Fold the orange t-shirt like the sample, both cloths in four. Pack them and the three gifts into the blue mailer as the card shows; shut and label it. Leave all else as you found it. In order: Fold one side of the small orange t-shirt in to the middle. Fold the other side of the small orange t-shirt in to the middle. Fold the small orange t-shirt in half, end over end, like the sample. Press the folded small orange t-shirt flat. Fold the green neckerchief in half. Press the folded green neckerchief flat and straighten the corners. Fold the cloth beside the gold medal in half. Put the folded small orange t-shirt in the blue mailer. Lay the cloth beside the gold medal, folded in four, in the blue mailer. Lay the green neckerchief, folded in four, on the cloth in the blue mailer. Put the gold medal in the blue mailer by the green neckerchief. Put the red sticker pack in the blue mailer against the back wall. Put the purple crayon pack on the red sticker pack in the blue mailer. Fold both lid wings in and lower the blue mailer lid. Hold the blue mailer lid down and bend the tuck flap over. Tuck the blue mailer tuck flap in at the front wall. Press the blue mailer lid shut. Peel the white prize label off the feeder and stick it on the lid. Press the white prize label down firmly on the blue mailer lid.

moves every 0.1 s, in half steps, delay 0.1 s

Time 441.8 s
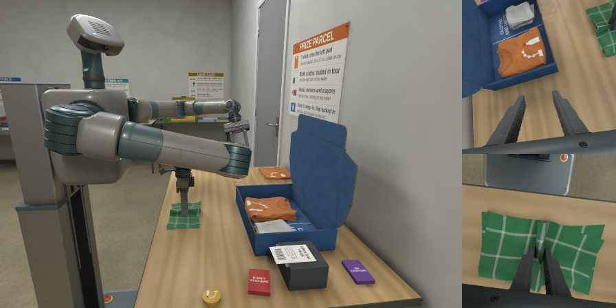C515 R449639497500600500489500599018e499557430 L512589560521587456402521495052e419536622

hold
R499502496500500500493
hold
hold
hold
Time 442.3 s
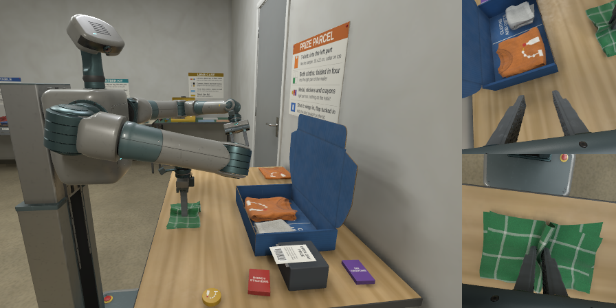C515 R449639496500600500489500599011e499557430 L512589560521587456402521495052e419536622

R499502498500500500496
hold
hold
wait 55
R499484496
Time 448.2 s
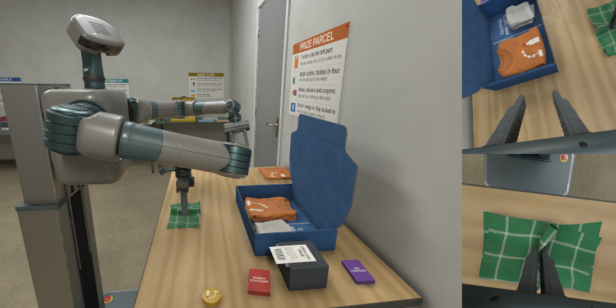C515 R449639497500600500489500599006e499557430 L512589560521587456402521495052e419536622

R499466496
R499448498500500500495
R499440498
R499436498
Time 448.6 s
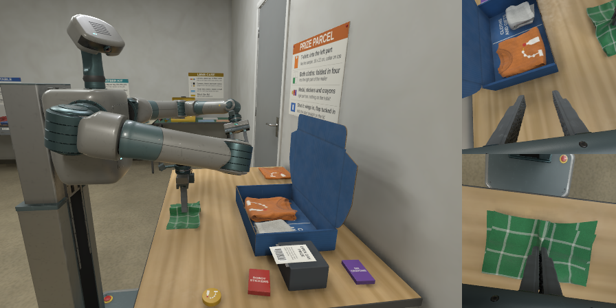C515 R449631496500600500489500599002e500553430 L512589560521587456402521495052e419536622

R499436496
R503436497
R503438495500504500500
R506436492500514500500
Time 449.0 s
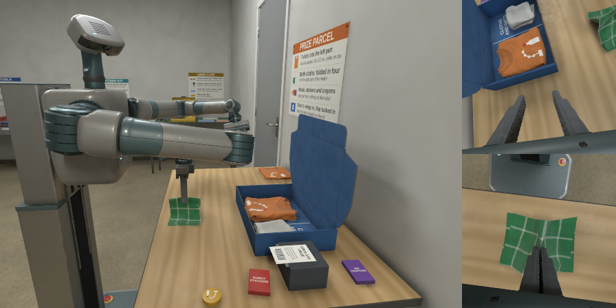C515 R449621496500600500489500599002e502545430 L512589560521587456402521495052e419536622

R511432488500524500500
R521430479500532500500
R528428470500536500500
R537434463500538500500
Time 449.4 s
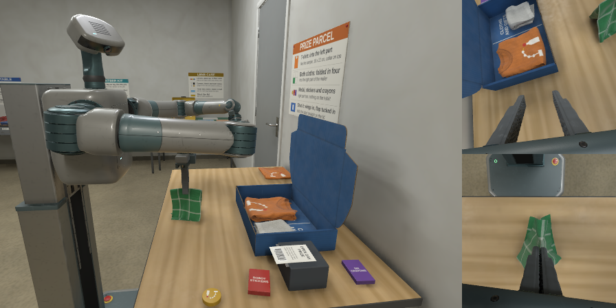C515 R452610493500600500505500600002e503538426 L512589560521587456402521495052e419536622

R539442458500540500500
R541458458500540500500
R539470458500540500500
R537482459500540500500
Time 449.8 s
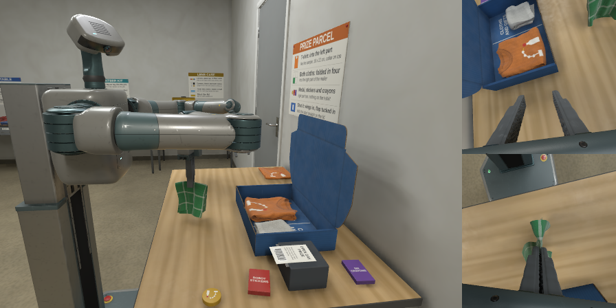C515 R460601486500600500531500595002e505533415 L512589560521587456402521495052e419536622

R537488459499540498500
R539492456499540498500
R539492456499540498500
R539494456500540500500
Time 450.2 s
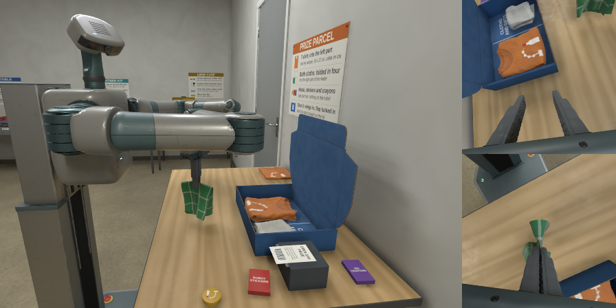C515 R466600480500600500550500586002e506532405 L512589560521587456402521495052e419536622

R539494456500538500500
R538496455500538500500
R538496455500536500500
R536496455500536500500
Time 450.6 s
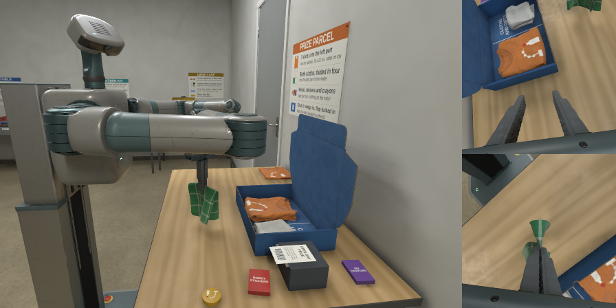C515 R473600473500600500568500573002e506532394 L512589560521587456402521495052e419536622

R537496457500534500500e493494445
R535496458499534498500
R535496458499532498500
R533496458500532500500
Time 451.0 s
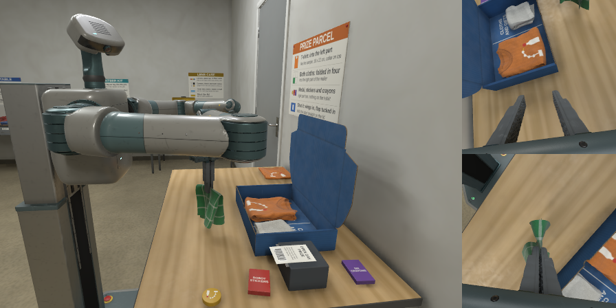C515 R479599466500600500582500558002e505531385 L512589560521587456402521495052e419536622

R533498458500530500500
R532498461500528500500
R529498464500526500500
R519498475
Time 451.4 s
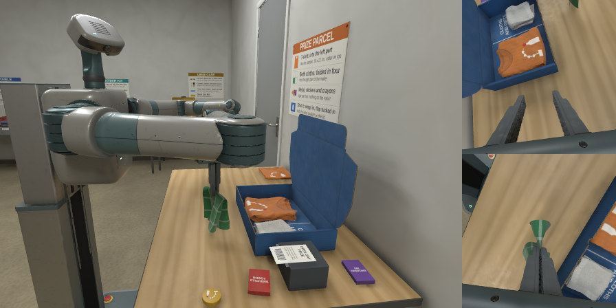C515 R485599459500600500590500543002e503531376 L512589560521587456402521495052e419536622

R508498485
hold
hold
hold
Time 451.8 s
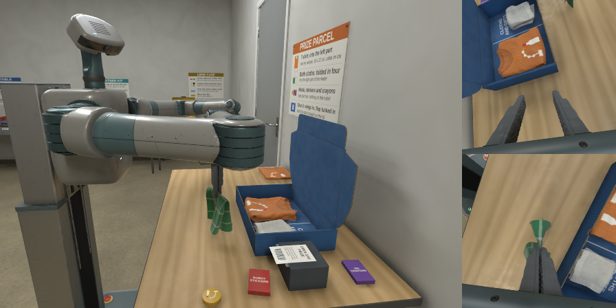C515 R486599458500600500592500540002e502531374 L512589560521587456402521495052e419536622

R499498498500502500500
hold
hold
hold
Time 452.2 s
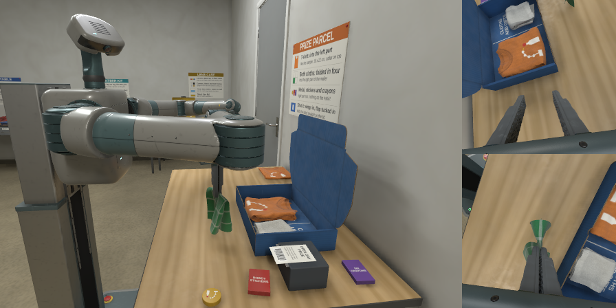C515 R487599458500600500592500539002e502531374 L512589560521587456402521495052e419536622

hold
hold
hold
hold
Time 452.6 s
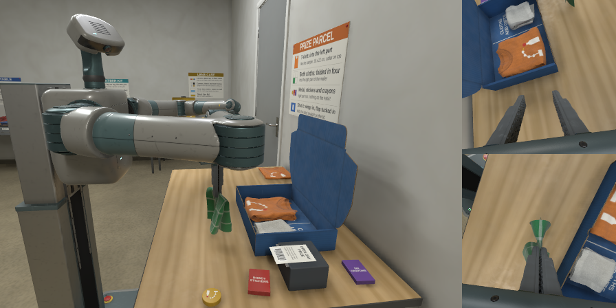C515 R487599458500600500592500539002e502531374 L512589560521587456402521495052e419536622

hold
hold
hold
hold
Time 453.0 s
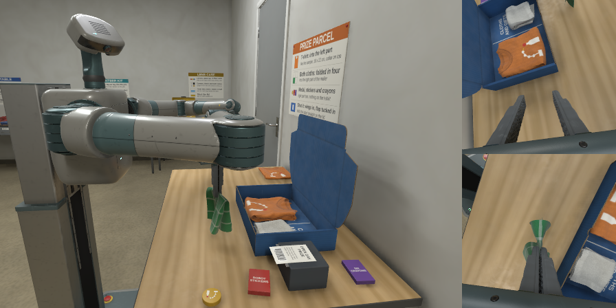C515 R487599458500600500592500539002e502531374 L512589560521587456402521495052e419536622

hold
R505502490500504500500
R516502483501510502500
R524504478499514503500
R528506477499516504500
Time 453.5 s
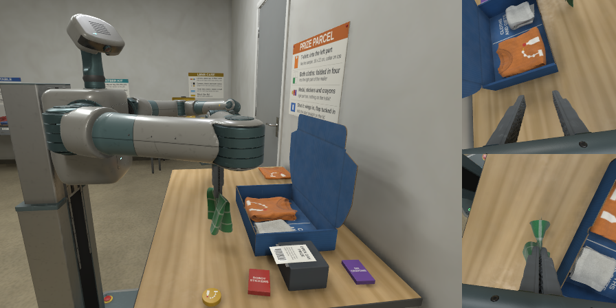C515 R488599456499600500593500536002e501531372 L512589560521587456402521495052e419536622

R531508478499516503500
R531508480499516503500
R532508482499518503500
R533510484499518503500
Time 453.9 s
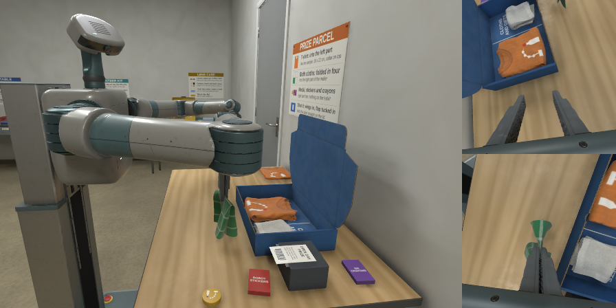C515 R494601453497600499596503527002e500533368 L512589560521587456402521495052e419536622

R534512487499516504500
R535514491499514504500
R534516496500510506500
R535520498498506507500
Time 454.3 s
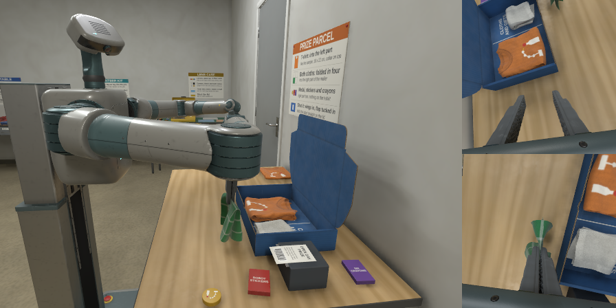C515 R500603451494600499598506518002e500534367 L512589560521587456402521495052e419536622

R537522499499504509500
R538522501499504509500e505510515
R540522500499504509500
R540522502499504509500
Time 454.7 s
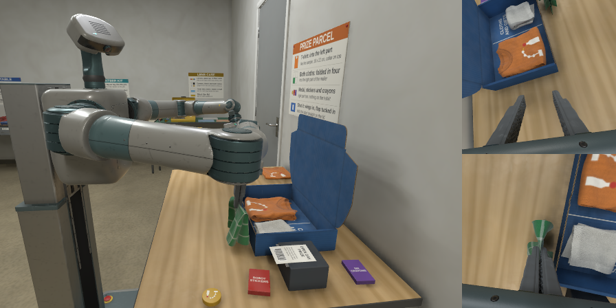C515 R506607451488599498598512515002e500536369 L512589560521587456402521495052e419536622

R541520504499502511500
R539520505500500513500
R541518504498500513500
R541516504498500513500
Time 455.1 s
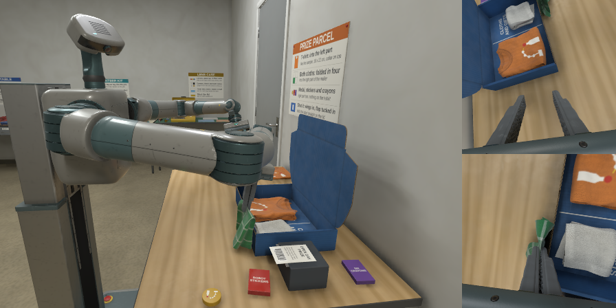C515 R513611452481598497597519514002e502539373 L512589560521587456402521495052e419536622

R544512505497500511500
R545510505499500511500
R545508505499500509500
R545508505499500509500
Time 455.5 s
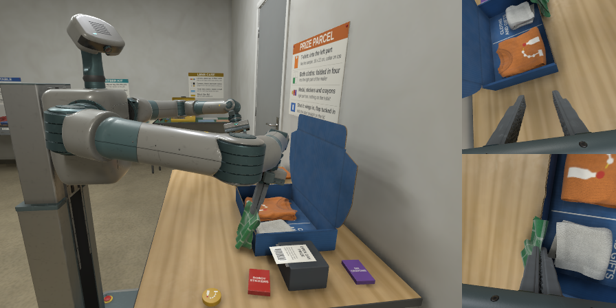C515 R521613453474596496595527514002e503541380 L512589560521587456402521495052e419536622

R545508505499500509500
R545508505499500509500
R545508505
R544510505499500504500
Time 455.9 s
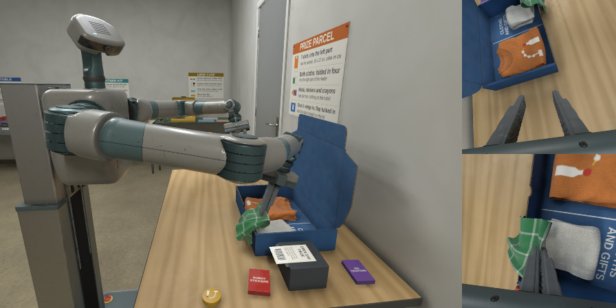C515 R530615455468594495593533514002e504542387 L512589560521587456402521495052e419536622

R544512505499500504500
R541514504
R539516503499500503500
R537518503499500503500
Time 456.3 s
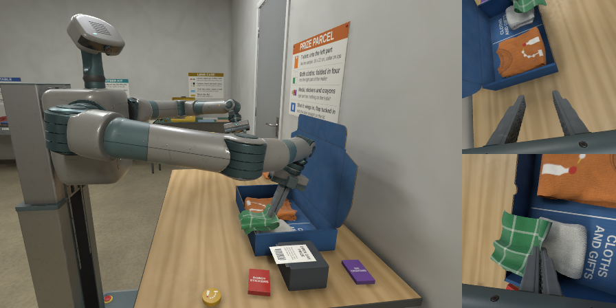C515 R537617456465594495593535513002e505544396 L512589560521587456402521495052e419536622

R535520504
R532520503501500502500
R530522503
R528522502
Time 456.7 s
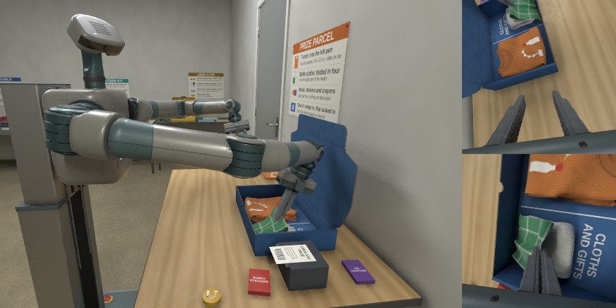C515 R543621457463593495592537513002e505546404 L512589560521587456402521495052e419536622

R526524502
R523524501
R521526500
R517524501
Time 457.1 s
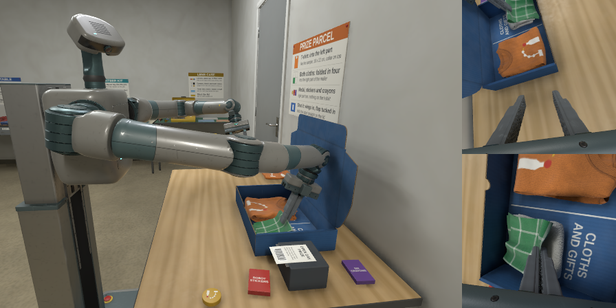C515 R548625457463593495592537513002e504548412 L512589560521587456402521495052e419536622

R510516499
R504508499
R499500498
hold
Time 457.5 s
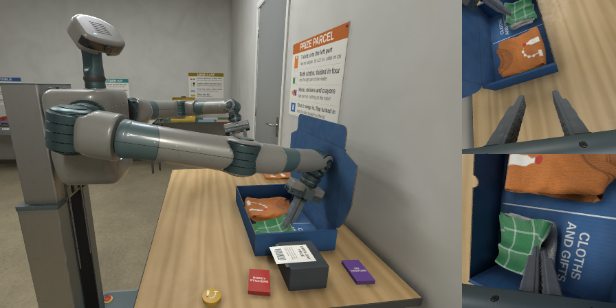C515 R550628458463593495592537513002e504549416 L512589560521587456402521495052e419536622

R497498499500500500500
hold
hold
hold
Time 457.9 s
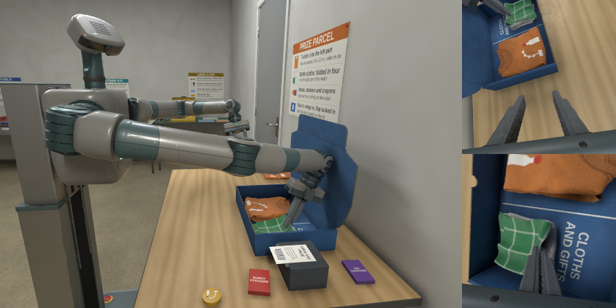C515 R550628458463593495592537513002e504549417 L512589560521587456402521495052e419536622

R497498497500500500510
R499498498500500500521
R499498498499500498500
R499500498501500497512
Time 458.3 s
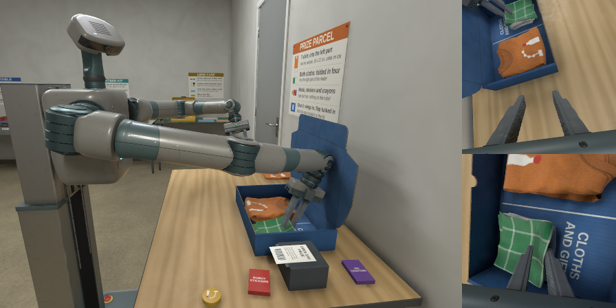C515 R551628458464593494592537513035e503549418 L512589560521587456402521495052e419536622

R501500497
R504500499501500496504
R513498500501500489500
R523494501502500480505
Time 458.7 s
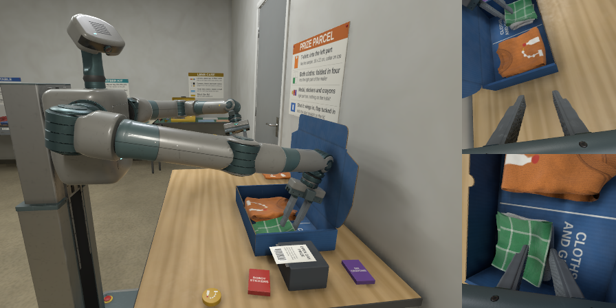C515 R552629458466594495593535513039e504549417 L512589560521587456402521495052e419536622

R532488501504500474500
R532482503506500467500
R528468502506500465500
R523452501506500465500
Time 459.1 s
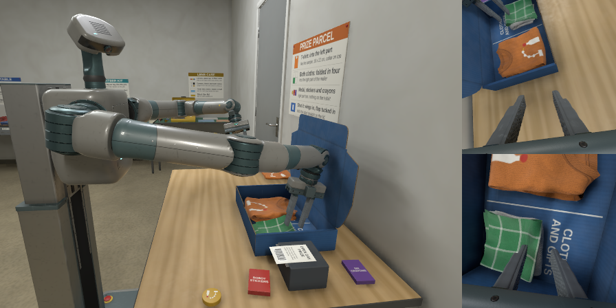C515 R558626459483598497597517514044e505546406 L512589560521587456402521495052e419536622

R515440502506500467500
R508436500506500471505
R497436497504498480500
R487438493503498489503
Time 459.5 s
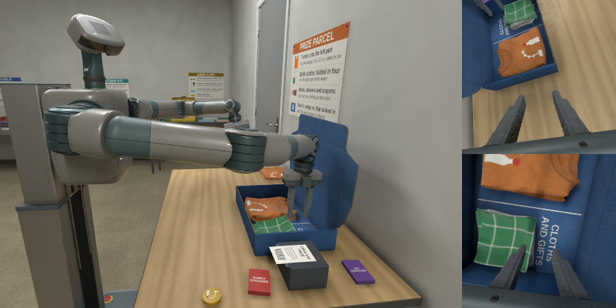C515 R560615459502600500599498515053e505538394 L512589560521587456402521495052e419536622

R476442491502498493500
R465446488503498495503
R455450485501498496500
R448454481501498496500
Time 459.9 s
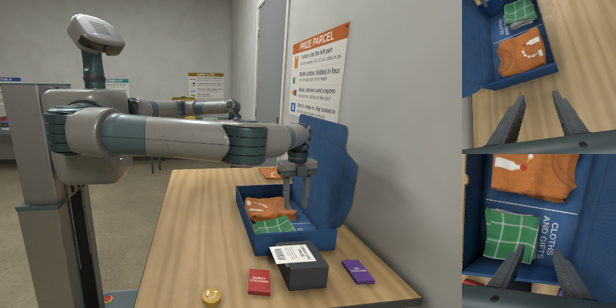C515 R555607458505600501599495516056e505533386 L512589560521587456402521495052e419536622

R443460480501498496500
R441464479501498496504e490474453
R437470480
R440474481501498497500
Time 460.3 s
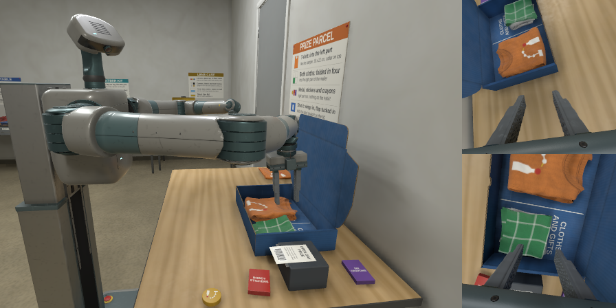C515 R546601455508600501598492517060e503528377 L512589560521587456402521495052e419536622

R455482485
hold
R492496496
hold
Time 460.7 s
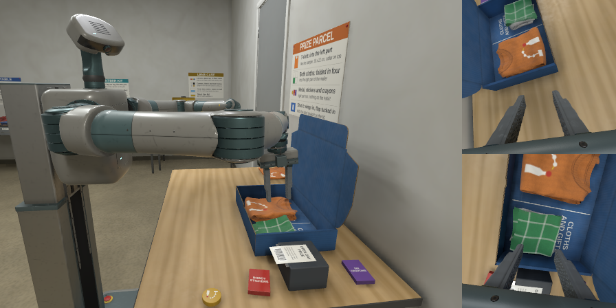C515 R540599453509600502598491518060e502527373 L512589560521587456402521495052e419536622

hold
hold
R480498477498494501500
R463498455498486501503
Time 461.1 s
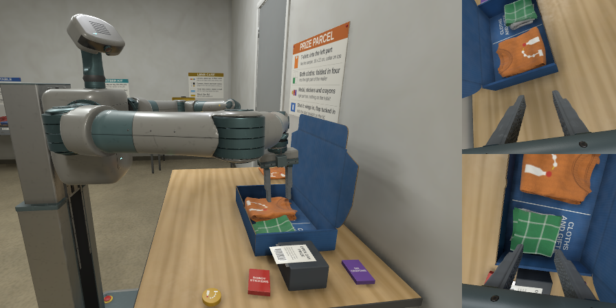C515 R540599452508600501598491518060e502527373 L512589560521587456402521495052e419536622

R448500434498480501500
R443500426499476503500
R438502423499476503500
R436502422499474503503
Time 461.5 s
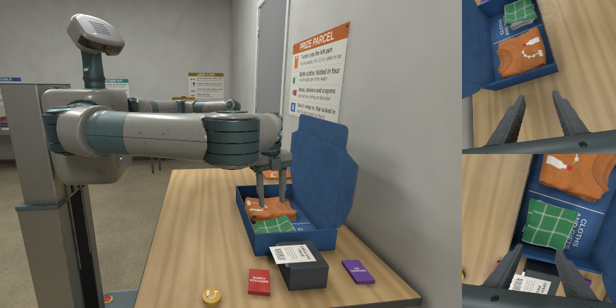C515 R531599441508600501595492531063e497527360 L512589560521587456402521495052e419536622

R435504420499474503500
R432506416497472505500
R431508415497470505500
R429510413497470505504e449502424
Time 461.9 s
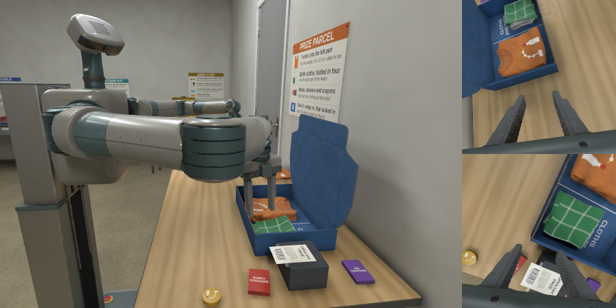C515 R520600427506600502589494546066e489528345 L512589560521587456402521495052e419536622

R431510413497470503500e445502423
R431510415497470503500e441504424
R432514416497470503500e437504425
R435518420497470505500
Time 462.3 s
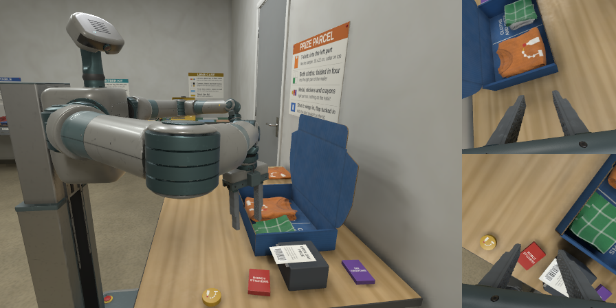C515 R507603411505600501577496563070e479528332 L512589560521587456402521495052e419536622

R438526423497472505500
R439536427499472504503
R442550428499474504500
R446558433499476503500
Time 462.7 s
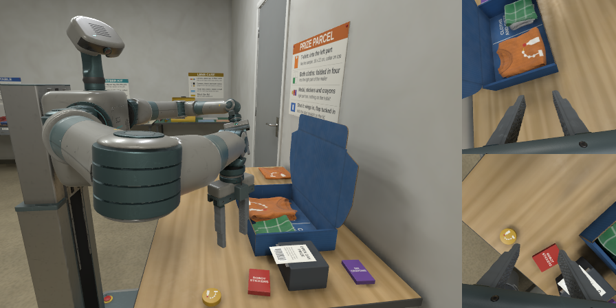C515 R497609399502600501566498575073e467531320 L512589560521587456402521495052e419537622

R449562438499476503500
R453562443499478503500
R457560449499480503500
R462556453499482503500e458510473
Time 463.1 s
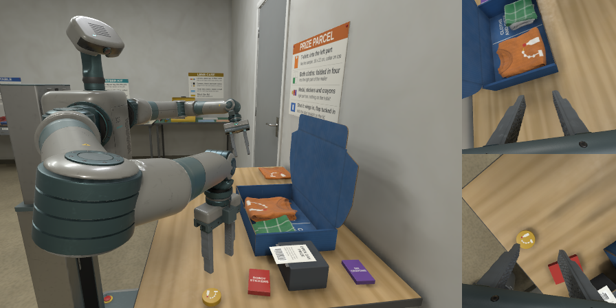C515 R490619390501600501557499582073e457536313 L512589560521587456402521495052e419537622

R473538468e475508487
Re490500495
R494506495
hold
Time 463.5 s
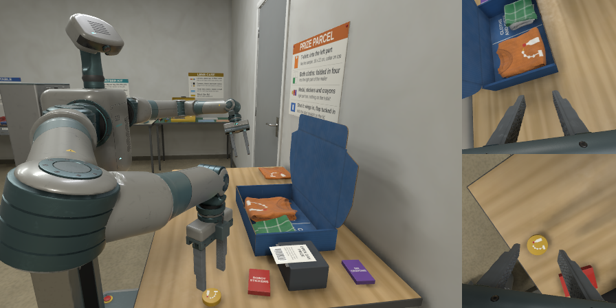C515 R487624386500600500553500585073e453537311 L512589560521587456402521495052e419536622

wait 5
R498498501
hold
hold
R498510501
R498522501
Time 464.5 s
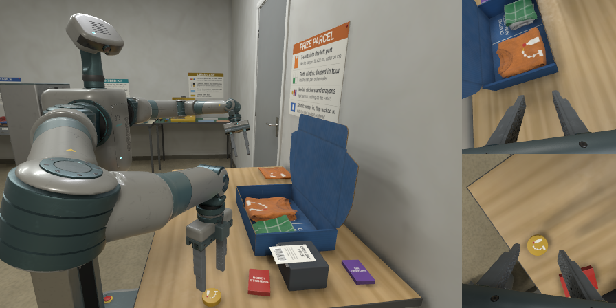C515 R487624386500600500553500585073e453537311 L512589560521587456402521495052e419536622

R499536498
R499542498500498500497
R499546496
R499546498
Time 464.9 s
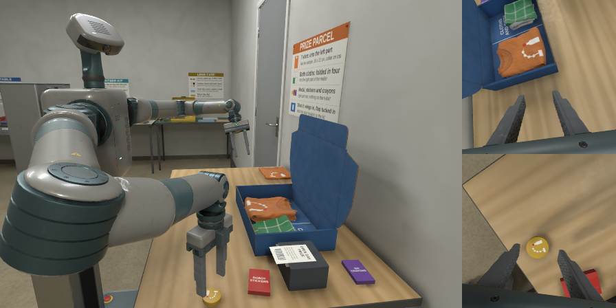C515 R487631386500600500552500585070e454539312 L512589560521587456402521495052e419536622

R499542496
R499536498
R497524499
hold
